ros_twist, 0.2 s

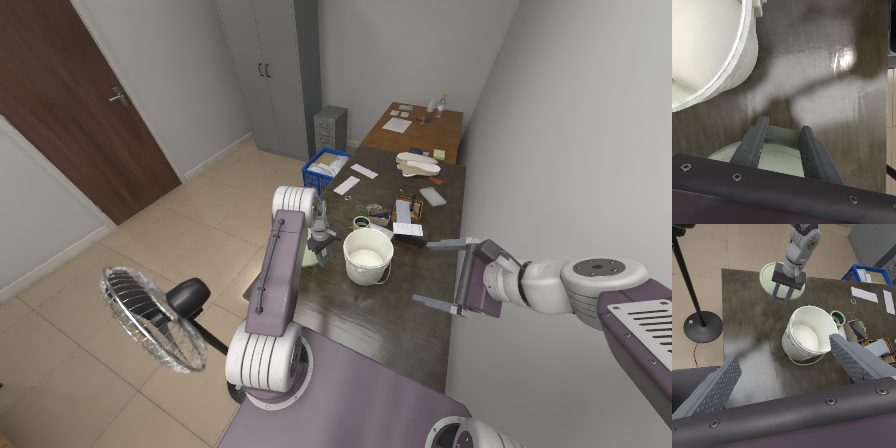R 334 -42 511, 33 60 -73, 91 2 42, 110. L 480 291 161, -3 -11 -99, -95 32 0, 39. Camera 15 34 940, 62 28 -73, 41 -91 0

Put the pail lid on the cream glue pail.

right_twist: {linear: {x: 0.000, y: 0.000, z: 0.000}, angular: {x: 0.00, y: 0.00, z: 0.00}}
right_gripper: {position: 0.110}
left_twist: {linear: {x: -0.002, y: -0.074, z: 0.134}, angular: {x: 0.04, y: 0.00, z: -0.70}}
left_gripper: {position: 0.000}
